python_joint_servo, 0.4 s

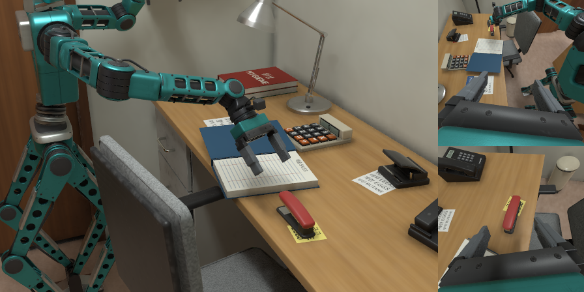R joints 80 77 -93 78 -135 66 83, 475 -670 877, 25 -65 -72, -92 -38 2, 94. L joints 76 18 -27 90 104 -105 149, 425 37 1170, -15 -75 -64, -96 26 -7, 94. Torso joints 145. Camera -98 -1781 1522, 33 84 -43, 93 -37 -2
right.servo_j([1.392, 1.344, -1.632, 1.353, -2.356, 1.148, 1.455])
right.gripper.move(0.094)
left.servo_j([1.333, 0.319, -0.463, 1.576, 1.816, -1.840, 2.595])
left.gripper.move(0.094)
torso.move(0.145)

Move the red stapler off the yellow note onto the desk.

right.servo_j([1.344, 1.090, -1.664, 0.918, -2.322, 1.132, 1.562])
left.servo_j([1.334, 0.319, -0.462, 1.575, 1.817, -1.841, 2.595])
